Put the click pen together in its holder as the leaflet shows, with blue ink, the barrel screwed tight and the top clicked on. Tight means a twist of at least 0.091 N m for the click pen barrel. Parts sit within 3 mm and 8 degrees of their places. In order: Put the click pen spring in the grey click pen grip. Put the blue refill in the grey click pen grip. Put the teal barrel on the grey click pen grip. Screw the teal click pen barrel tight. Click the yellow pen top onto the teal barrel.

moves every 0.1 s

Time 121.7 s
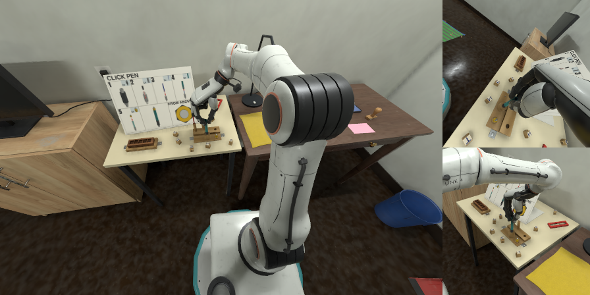C552 R481621383501600498400501495002t522554676i534577678m509578678r486557589l470556581e530538292

R501498497502540501500i499494498r500500496
R501499497502537500500t501510497r500501496l500501497
R501499498502535500500r500501496l500501497
R501499498502531500500
R501499498502528499500i498495498r499501496l500501497
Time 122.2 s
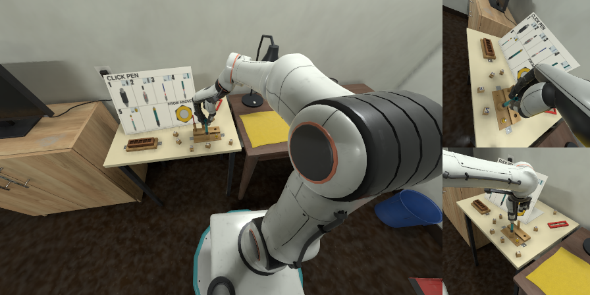C552 R481621383499600498420501560001t522554676i534576678m509577678r487558583l470558576e533533271

R501500498502526499500
R500500498502524499500
R500500498501522499500t500511496r500502498l500501498
R500500499501520499500
R500500499501519499500
